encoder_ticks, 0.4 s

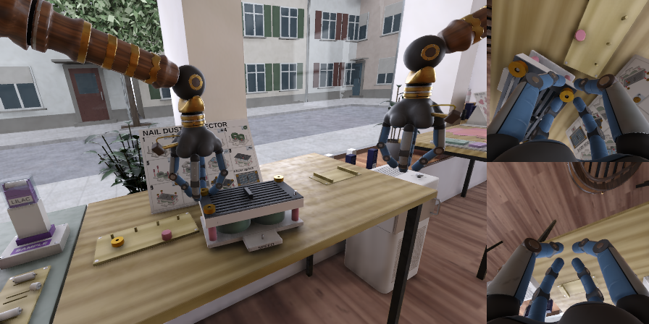R joints 102 94 -128 138 62 -62 23, 314 -476 147, 0 0 -100, 94 33 0, 30, tips 0 -25 178, 25 0 179, 0 25 178, -25 0 179. L joints 27 82 -115 105 75 -69 -32, 581 34 112, 0 0 -100, 42 91 0, 40, tips 0 30 179, 30 10 179, 0 -29 179, -30 0 179. Torso joints 476. Base. Camera 8 219 378, 83 -47 -31, -51 -86 -6
3207,3118,589,3620,2753,1341,2304,30,0,-25,178,25,0,179,0,25,178,-25,0,179,2354,2985,743,3246,2902,1266,1685,40,0,30,179,30,10,179,0,-29,179,-30,0,179,476,0,0,2048

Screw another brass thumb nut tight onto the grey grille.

3207,3118,588,3620,2752,1340,2305,31,0,-25,178,25,0,179,1,24,178,-25,0,179,2371,2939,779,3248,2866,1218,2186,40,0,31,178,29,0,179,0,-30,179,-30,0,179,477,0,0,2048
